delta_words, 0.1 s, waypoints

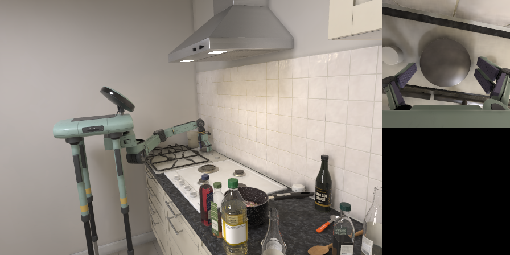R 88 589 2065, 13 99 8, 53 0 -85, 120. Base. Camera 1524, -1 18 98, 100 6 0

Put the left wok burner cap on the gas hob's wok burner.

R up 1 tipaway 0 close 23 B500499500
